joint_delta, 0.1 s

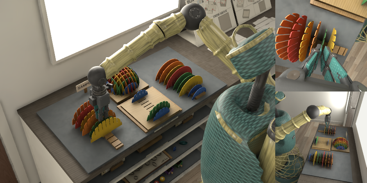R joints 125 -11 69 88 128 68 -8, 564 359 885, 0 0 -100, -100 -5 0, 10. Torso joints 451. Base. Camera -450 907 2063, 59 -44 -67, -60 -80 0

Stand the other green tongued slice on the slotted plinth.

R493497494503493491505501
